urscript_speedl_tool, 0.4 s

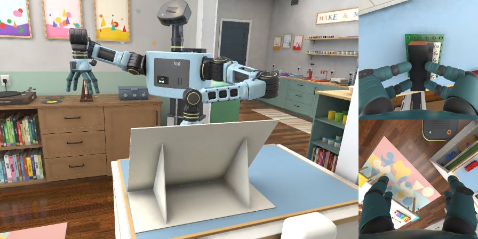R -419 187 1091, 0 100 0, 91 0 -41, 112, tips 19 -66 131, 19 66 131, -19 66 131, -19 -66 131. L 53 393 906, 0 100 -5, -100 -1 -6, 20, tips 19 18 108, 19 -18 107, -19 -18 105, -19 18 106. Base. Camera 460, 1 27 96, 100 -3 0

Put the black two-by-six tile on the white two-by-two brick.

speedl(in_tool([-0.002, 0.001, 0.001, 0.00, 0.00, 0.00]), a=5) # right
rq_move(0) # right
set_thumb([0.000, 0.000, 0.000]) # right
set_index([0.000, 0.000, 0.000]) # right
set_middle([0.000, 0.000, 0.000]) # right
set_ring([0.000, 0.000, 0.000]) # right
speedl(in_tool([0.002, 0.000, -0.022, 0.01, -0.06, 0.00]), a=5) # left
rq_move(243) # left
set_thumb([0.000, 0.000, 0.000]) # left
set_index([0.000, 0.000, 0.000]) # left
set_middle([0.000, 0.000, 0.000]) # left
set_ring([0.000, 0.000, 0.000]) # left
set_base([0.000, 0.000, 0.000])
